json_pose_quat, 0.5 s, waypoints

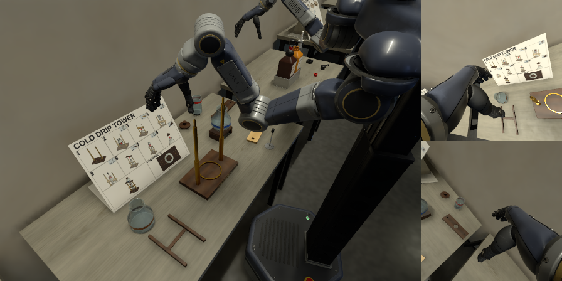R 434 -532 395, 0 0 -100, 100 0 0, 96, tips 15 -12 123, 21 106 124, 4 106 125, -13 107 122, -28 104 102. L 536 194 418, 0 0 -100, -100 1 0, 89, tips 15 5 124, 21 -98 126, 4 -99 125, -12 -99 122, -28 -99 105. Base. Camera 279 718 794, 20 -72 -66, -96 -27 0
{"right": {"position": [0.434, -0.532, 0.395], "rotation": [0.002, -0.707, -0.707, 0.000], "gripper": 0.096, "thumb": [0.015, -0.012, 0.123], "index": [0.021, 0.106, 0.124], "middle": [0.004, 0.106, 0.125], "ring": [-0.013, 0.107, 0.122], "little": [-0.028, 0.104, 0.102]}, "left": {"position": [0.536, 0.194, 0.418], "rotation": [0.000, 0.702, -0.712, -0.003], "gripper": 0.089, "thumb": [0.015, 0.005, 0.124], "index": [0.021, -0.098, 0.126], "middle": [0.004, -0.099, 0.125], "ring": [-0.012, -0.099, 0.122], "little": [-0.028, -0.099, 0.105]}, "base": [0.000, 0.000, 0.000]}

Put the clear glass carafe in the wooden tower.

{"right": {"position": [0.434, -0.531, 0.395], "rotation": [0.001, -0.707, -0.707, 0.000]}, "left": {"position": [0.575, 0.248, 0.322], "rotation": [-0.001, 0.659, -0.752, -0.001], "gripper": 0.071, "thumb": [0.015, -0.002, 0.124], "index": [0.021, -0.094, 0.125], "middle": [0.004, -0.093, 0.125], "ring": [-0.012, -0.093, 0.122], "little": [-0.027, -0.094, 0.107]}}
